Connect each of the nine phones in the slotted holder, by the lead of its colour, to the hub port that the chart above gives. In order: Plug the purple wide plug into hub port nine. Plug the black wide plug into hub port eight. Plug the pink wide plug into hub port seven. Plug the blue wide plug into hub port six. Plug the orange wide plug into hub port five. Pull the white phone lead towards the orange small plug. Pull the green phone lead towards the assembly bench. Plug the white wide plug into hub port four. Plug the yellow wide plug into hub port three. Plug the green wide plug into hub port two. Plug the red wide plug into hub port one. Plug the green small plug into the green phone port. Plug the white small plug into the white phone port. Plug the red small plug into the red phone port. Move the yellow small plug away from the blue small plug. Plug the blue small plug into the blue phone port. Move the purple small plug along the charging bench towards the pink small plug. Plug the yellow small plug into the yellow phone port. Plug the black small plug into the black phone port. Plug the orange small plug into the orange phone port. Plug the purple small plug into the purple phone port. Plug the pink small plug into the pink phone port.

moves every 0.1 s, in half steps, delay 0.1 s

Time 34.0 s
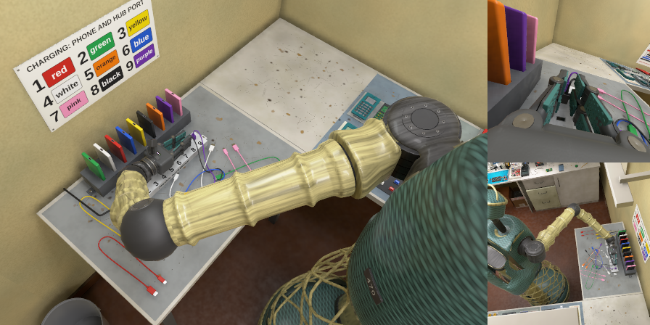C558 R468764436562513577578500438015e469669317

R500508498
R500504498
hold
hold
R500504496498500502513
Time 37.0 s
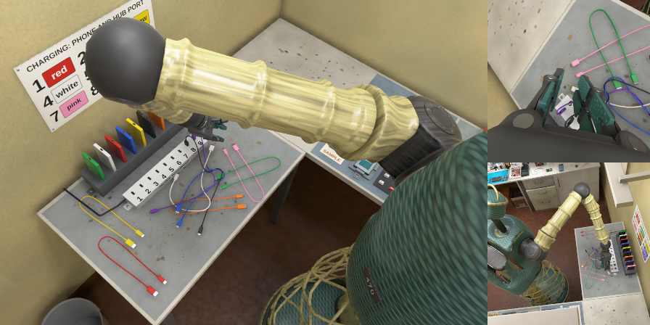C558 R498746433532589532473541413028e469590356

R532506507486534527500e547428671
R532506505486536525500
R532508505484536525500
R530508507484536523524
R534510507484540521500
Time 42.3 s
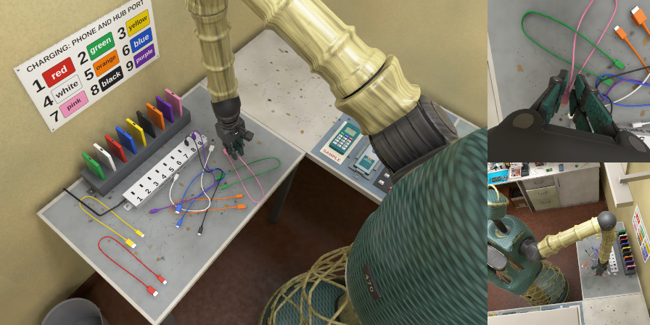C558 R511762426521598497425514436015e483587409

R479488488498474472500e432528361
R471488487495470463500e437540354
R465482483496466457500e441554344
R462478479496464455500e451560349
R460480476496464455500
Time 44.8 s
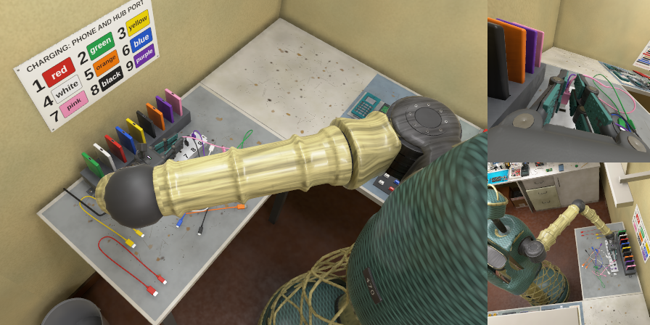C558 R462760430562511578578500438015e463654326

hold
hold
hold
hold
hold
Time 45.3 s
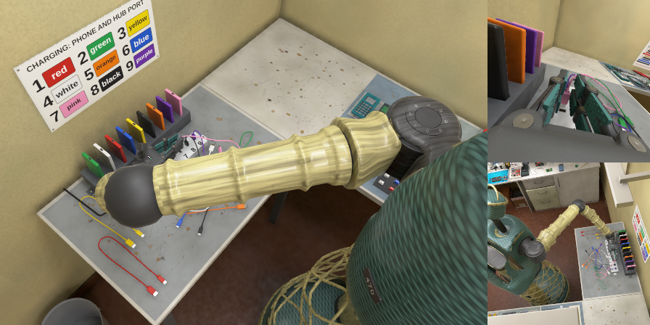C558 R462760430562511578578500438015e463654327

hold
hold
hold
hold
hold
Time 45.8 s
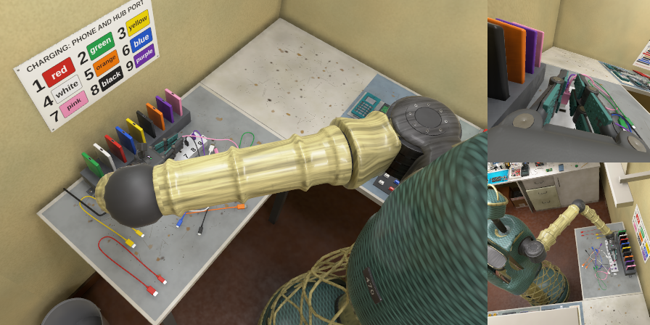C558 R462760430562511578578500438015e463654327

hold
hold
hold
hold
hold
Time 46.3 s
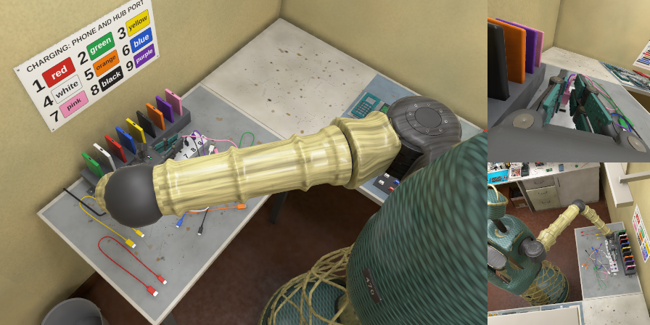C558 R462760430562511578578500438015e463654327

R500504496500500498507
R503508492
R503510494
R502508498
R504506502
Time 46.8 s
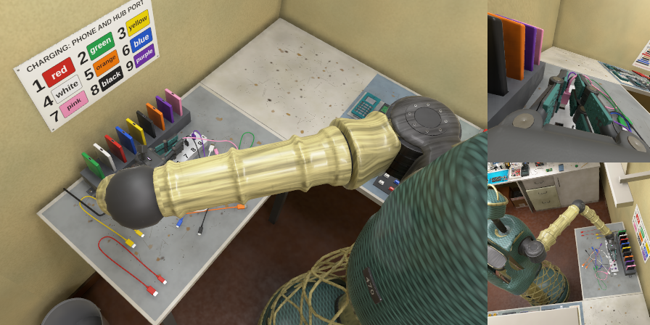C558 R463761429562510578578500438015e464656326

R504506502
R502506502
R502504500
R498502496498500502500
R497502492493500505500
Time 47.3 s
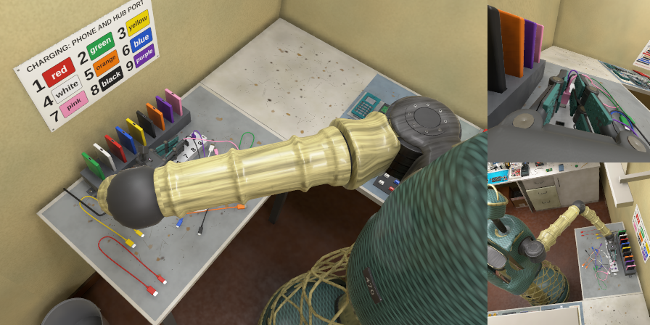C558 R463763430562511578578500438015e464657327

R493500489491500507500
R493500489491500507500
R493500491
hold
hold
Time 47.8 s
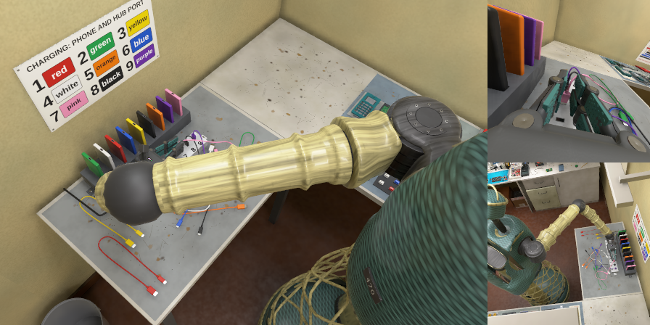C558 R462763429561516577578500438015e463653327

hold
R498500496498500502490
R498500498
R500500498
R500502498
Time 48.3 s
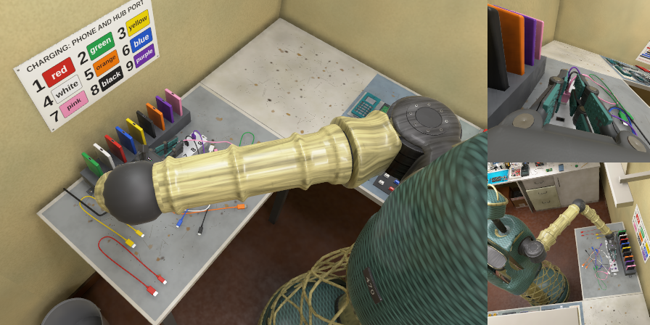C558 R462763429561517577578500438015e463653327

R500508498500500500500
R500516498
R500520498
R498524498
R498522498
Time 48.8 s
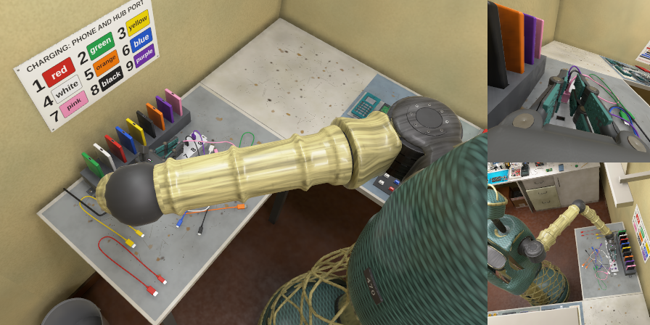C558 R462764429562515577578500438015e463656328

hold
R498512498
R498506498
R498504498
hold
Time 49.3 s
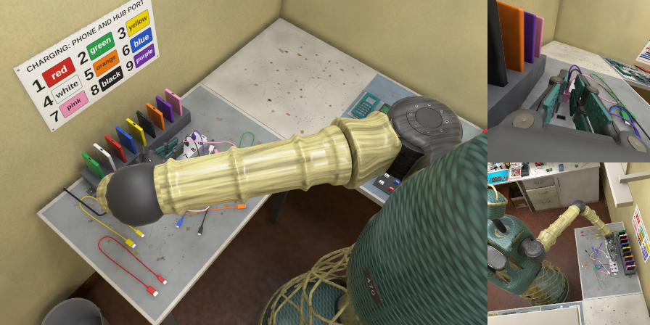C558 R462765429562516577578500438015e463655328

R498504498
hold
R498504498498500502513
hold
hold
hold
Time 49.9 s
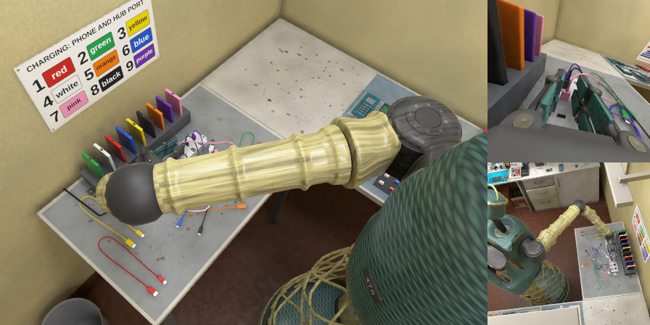C558 R462765429561517577578500438028e463655328

R500498498
R495496492
R486492481
R477478470
R473460463
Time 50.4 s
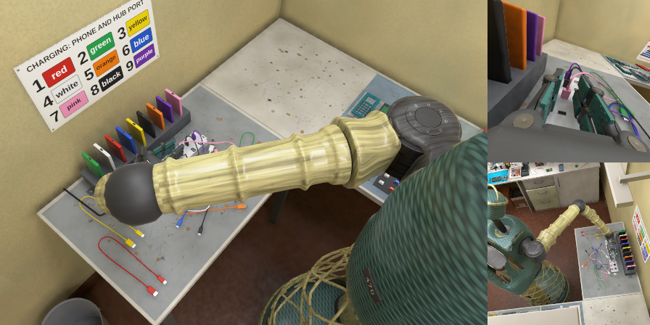C558 R460764426561517577578500438028e463653326

R477430466
R487406469498500500500
R497416462485500507500
R506442450471498513500
R512470453460496519500
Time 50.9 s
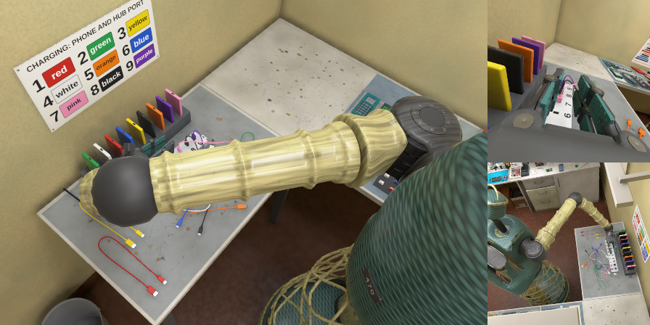C558 R456745416560525576579498438028e465627319

R517490461452494522500
R519500464448494525500
R519504462447492527500
R519506462449492528500
R519508462449490528500
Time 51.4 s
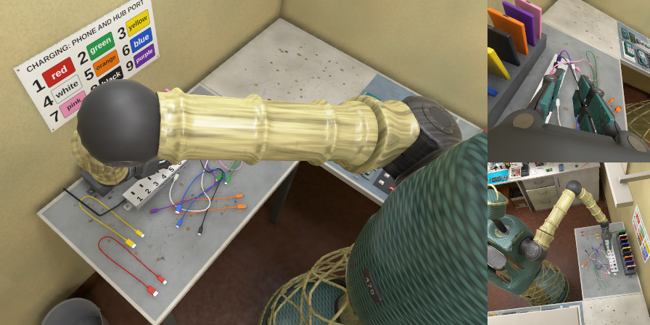C558 R461744405544568558584491447028e469593332

R519512462449488530500
R521516464449488530524
R521522464449488530500
R519530462451488530500
R520550458461488527500
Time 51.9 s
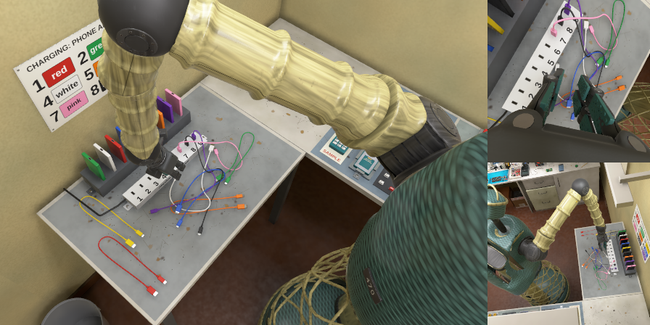C558 R466748394516596523592494461028e476575365

R518570455472490520500
R513580467485494511500
R506574482
R503556494
R502534498
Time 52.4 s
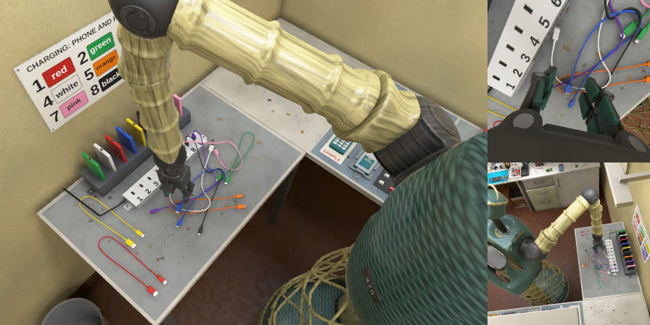C558 R469766385503600507595500467052e470589370

R502516500
hold
hold
R500498498
R500498498500500500471
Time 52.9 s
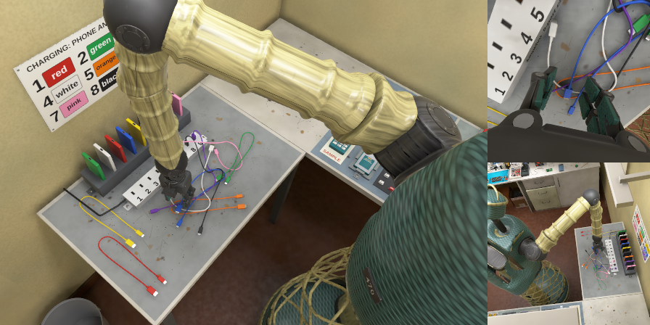C558 R469769386502600507594500467052e469591370

R500502498
R504504498
R505508494504498498500
R505510492510498497500
R505512490514496495500
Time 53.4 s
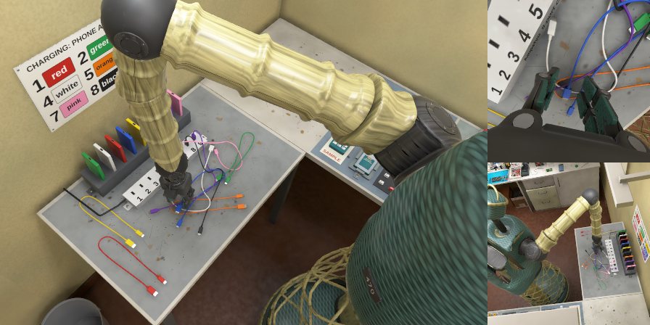C558 R470771385503599510595500468023e468594363

R503512488516496495500
R503512492512498495500
R502514496508498497500
R500512500
R500510500
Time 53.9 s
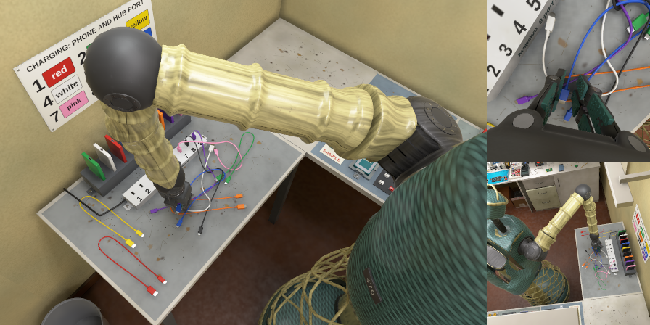C558 R470775383507598519596499471023e465600347

hold
hold
R500502500500500500489
hold
hold
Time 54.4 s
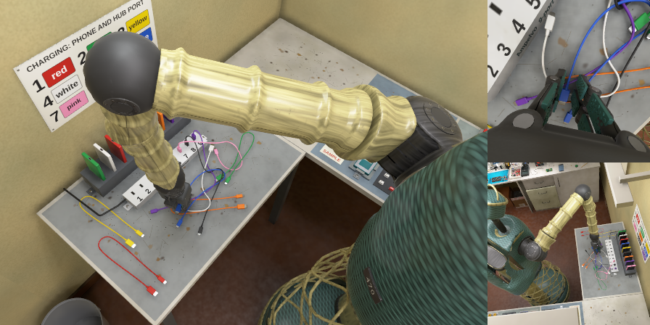C558 R470775383506598519596500471015e465600347

hold
hold
hold
R502490500500500500490
R502474504
R497452514504502498500
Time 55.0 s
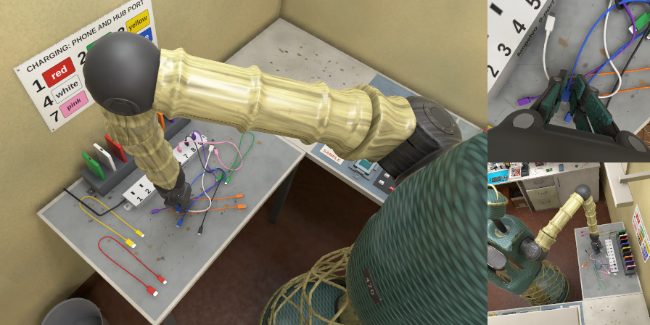C558 R470773383506598519596500471015e466598347

R494436526511504493500
R488436541524510482500
R483448553539516473500
R479462554549518468500e497542393
R479472552553516469500e492576385
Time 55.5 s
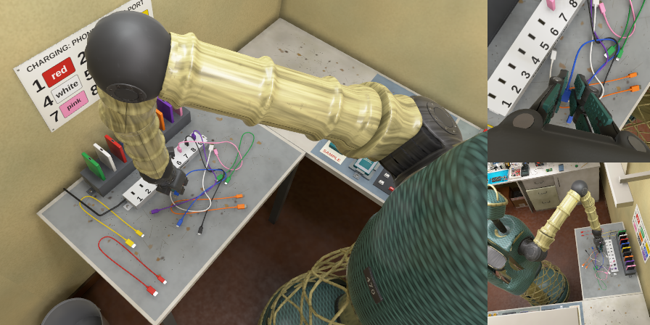C558 R467759394522590538592493461015e469593336

R479478552555516469500e489600399
R479484556557514469500e487618419
R479492556557512471500e488634437
R477496552557512473500e490642453
R477498554557510473500e493652471
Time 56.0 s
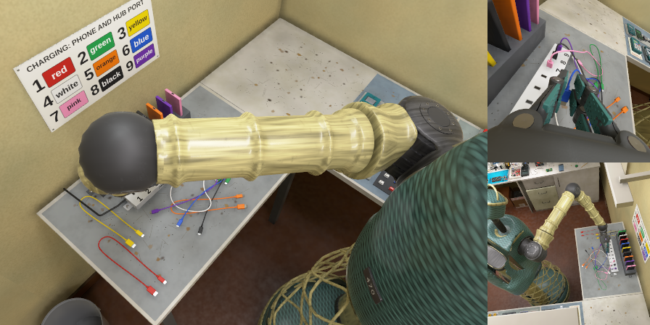C558 R462754409552552568583491444015e465623318

R479502556554508475500
R485520557542506484500
R489538551523502492500
R495538534510500497500
R501530512
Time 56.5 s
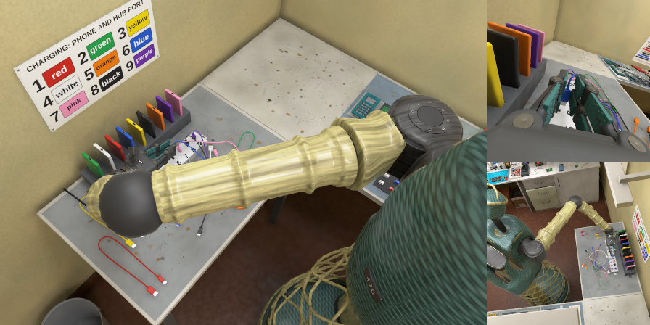C558 R457758423562516577578499437015e464652322

R502516502
hold
hold
hold
R501504492500500500507
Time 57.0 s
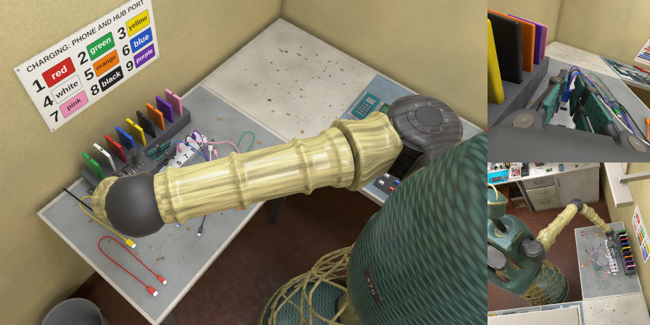C558 R457761424562516577578500438015e464654322

R503508488
R503508492
R502506498
R504506502
R504506502
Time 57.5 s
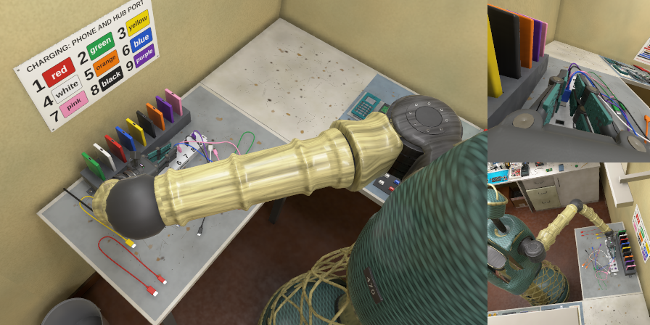C558 R457763423562516577578500438015e465656322

R502506502
R502506500
R498506496498500502500
R497504494496500504500
R495502492494500503500
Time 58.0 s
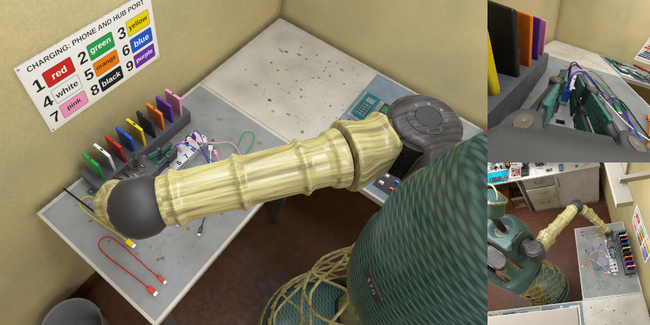C558 R458764423562516577578500437015e465656322

R493502489493500505500
R491502487493498505500
R491502487493498505500
R493502489494500503500
hold
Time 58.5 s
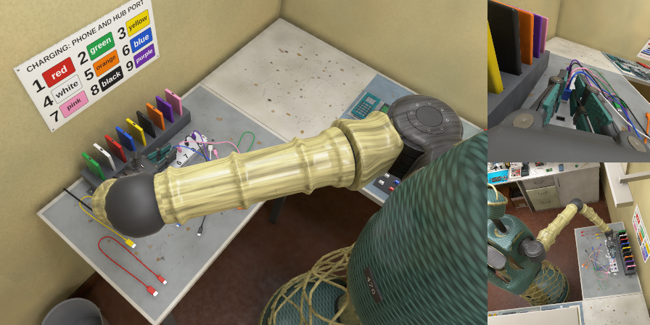C558 R457764422561521577579500438016e464653322

hold
R495502493
R495502492
hold
R497502494498500502490
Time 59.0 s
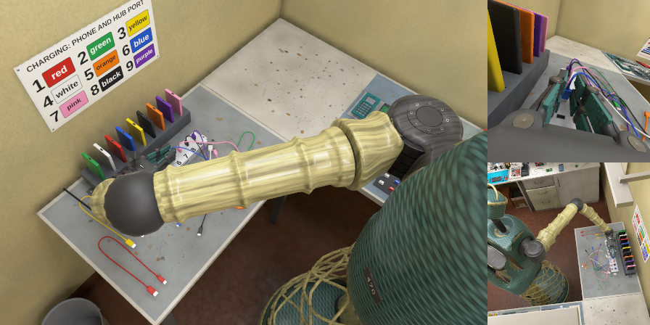C558 R457764421561521577578500438016e464653322

R498502496
R498502498
hold
R498504498
R498510498
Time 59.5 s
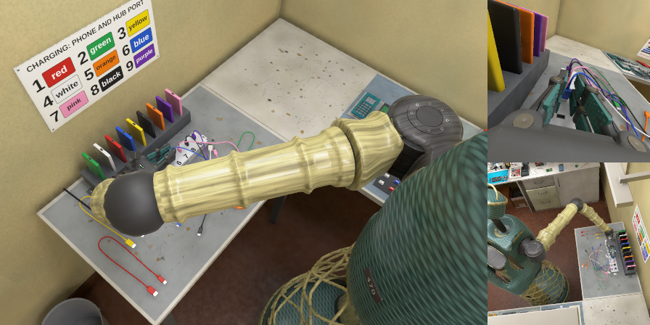C558 R457764421561521576578500438015e464653322

R498516496
R498522496
R498528498
R498526498
R498518498
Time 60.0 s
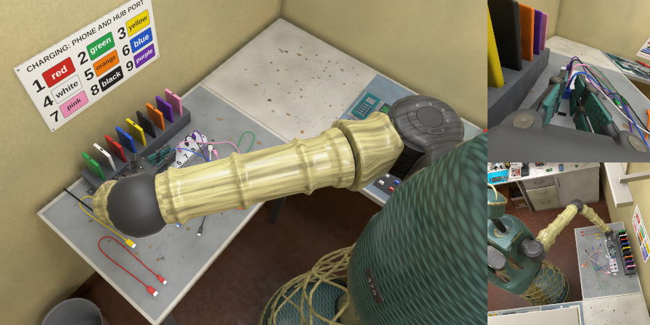C558 R457766421561520576578500437015e464656323

R498512498
R498506498
hold
hold
hold
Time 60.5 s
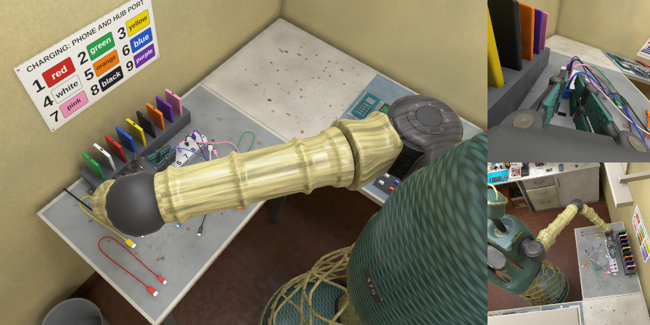C558 R457766421561521576578500438015e464655323

R498504498
hold
hold
hold
R498506498498500502513
hold
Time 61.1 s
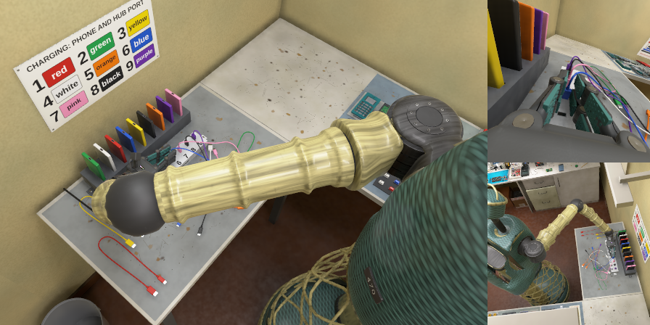C558 R457766421561522576578500438018e464655323

R500502498
hold
R500498498
R495496492
R485492483
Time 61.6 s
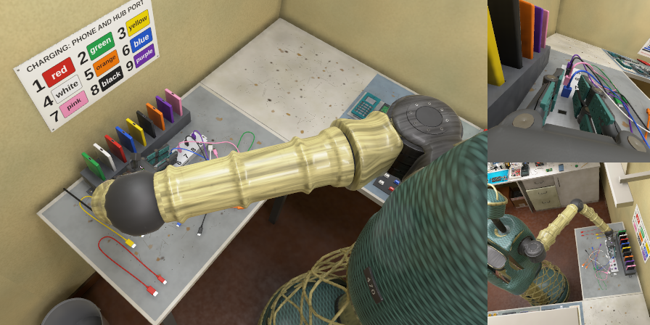C558 R456766421561523576578500438028e464654323

R477478470
R473458461
R481428464
R494406471504500502500
R517420471513504517500
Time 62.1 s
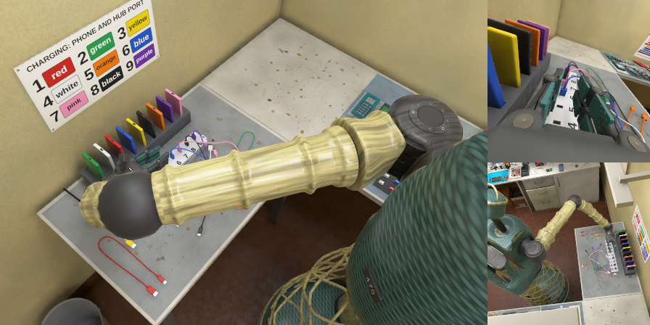C558 R451751412560522577578501438028e465641315

R537450467525510532500
R543476466533514541500
R541492471536516545500
R538502477536516545500
R536504479536514545500
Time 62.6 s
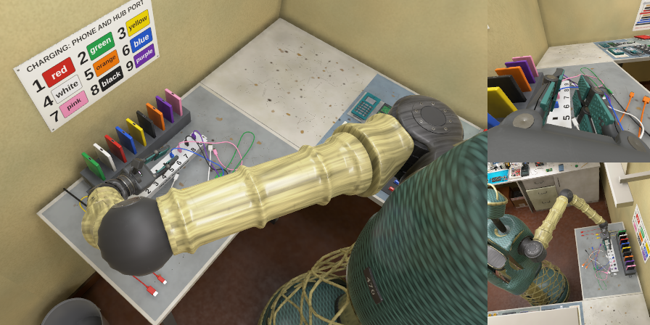C558 R461745404561523576562547437028e472638298

R536506479536514545500
R534508479536514545500
R534508479534514547500
R532508481532514549500
R534508483528516549500e479438530
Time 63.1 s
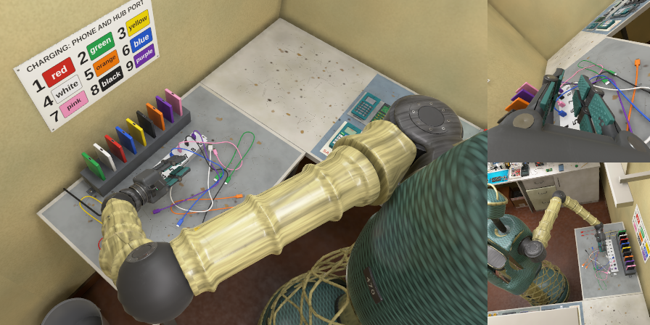C558 R470747399560524576524585454028e480646284

R532508483524516550500e435362617
R525510484521516554500e440360633
R528512482519518556500e476416570
R530508479515520556500e503452514
R526498478513522555500e508452501
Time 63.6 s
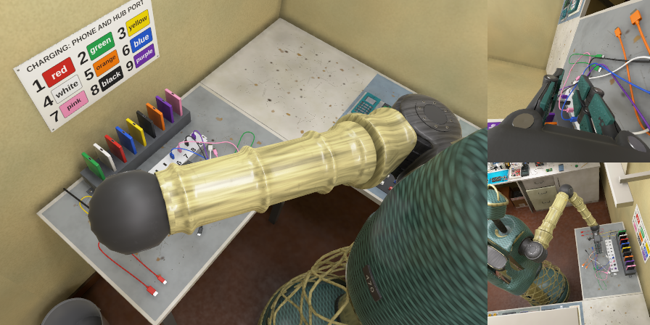C558 R478749394557538573473593473028e471620303

R529504485511524555500e505450507
R529508491507526555500
R525506488505530555500
R523504484507532553500
R522500482506532551500
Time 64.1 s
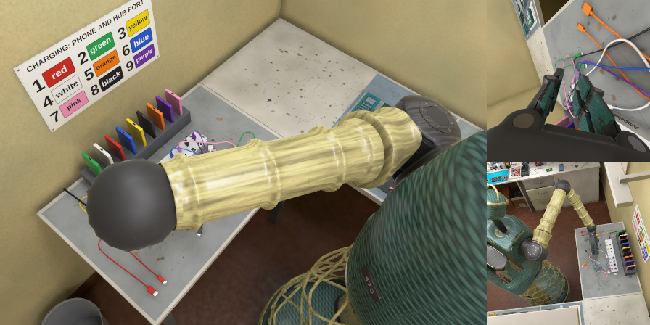C558 R485751390549559564426567495028e474610300

R523502486504534551500
R521502490502536548500
R521502490502538546500
R521500488500540546500
R521500488498540544500
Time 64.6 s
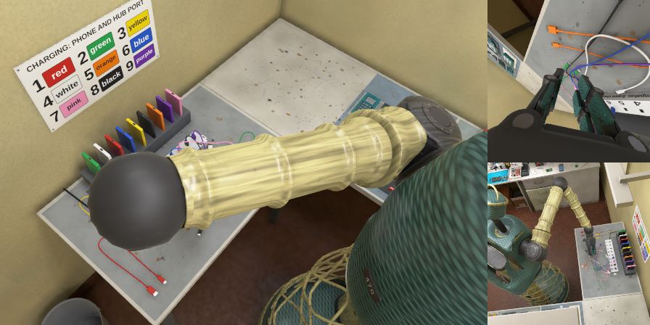C558 R491751386538577552408528526028e477601300

R521500490496542544500
R521500492496544542500
R521498494494548540500
R523500492493548538500
R522500496489548535500
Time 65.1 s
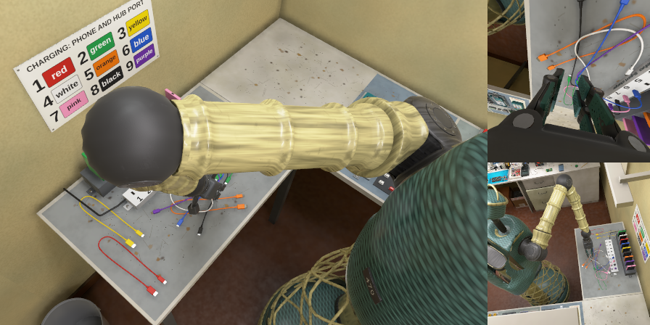C558 R497751384523590536423494564028e475588318

R522500496487550533500
R522502498485550531500e495458668
R524504498483546529524e501470671
R524504496484542527500e507482667
R524506496482536522500e515494666
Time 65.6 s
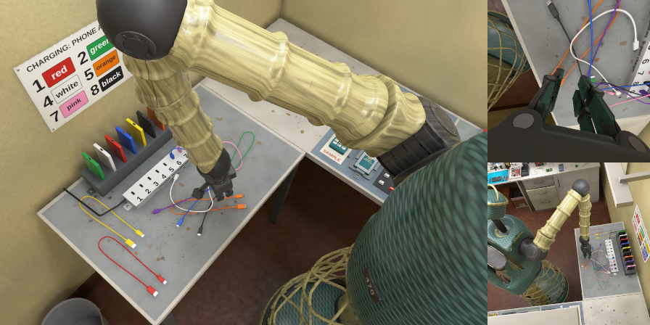C558 R503752383508598517462487591044e474578362

R522508498482534519500e523506671
R526518496482532517500e527526669
R529528494483528515500e528546663
R531536493485526513500e529562651
R525548492489516509500e513578608
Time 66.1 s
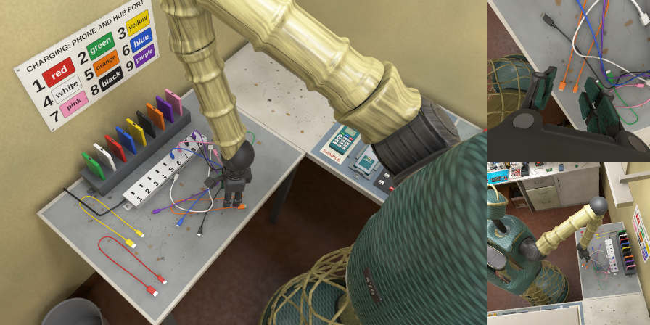C558 R510758382495600501491498600052e482587405

R521560492496506504500e493586558
R513552493e486568525
R504534496e491542511
R502514498e497518506
Re500504502
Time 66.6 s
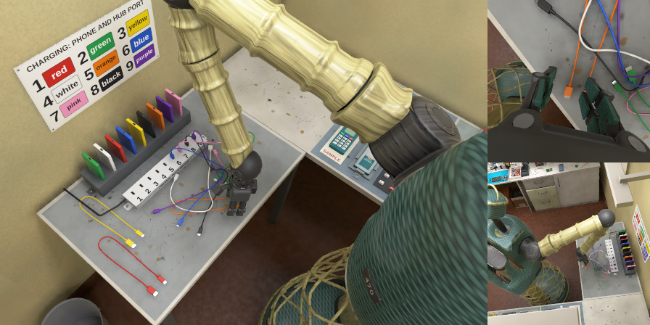C558 R513769381493600500494500600052e480602413

hold
hold
R500502500500500500475
R500506502
R502510504500498500500
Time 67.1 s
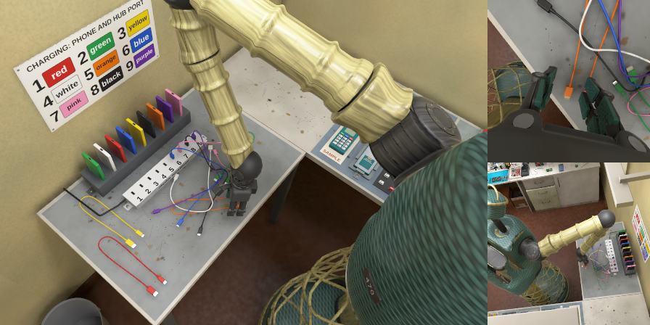C558 R513770381493600500494500600040e480602413

R504514504500496500500
R506520505500494500500
R504522504500492500500
R502522504
R500518502500498500500
